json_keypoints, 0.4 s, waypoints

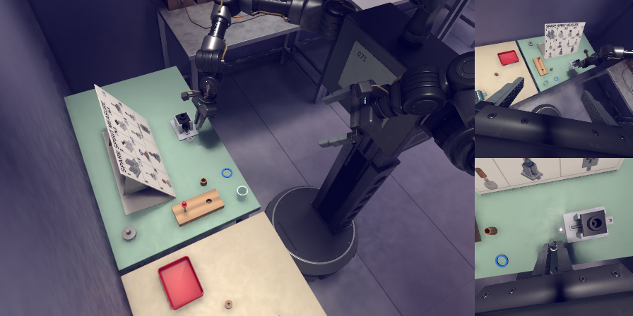R 520 -378 118, 30 1 -95, 3 -100 0, 14. L 390 105 577, 46 -50 -73, -61 -78 16, 110. Base. Camera 846 451 1162, -31 -48 -82, -88 46 6
{"right": {"points": [484.5, -379.4, 232.6, 520.0, -361.2, 118.2, 520.9, -394.7, 118.0]}, "left": {"points": [335.2, 165.7, 664.9, 350.9, 54.5, 587.5, 429.6, 155.8, 566.9]}, "base": [0.0, 0.0, 0.000]}

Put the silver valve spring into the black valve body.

{"right": {"points": [508.2, -448.4, 257.2, 546.5, -442.0, 142.7, 540.2, -471.1, 142.8]}, "left": {"points": [335.3, 165.8, 664.9, 350.9, 54.5, 587.4, 429.7, 155.9, 566.9]}, "base": [0.1, 0.0, 0.000]}
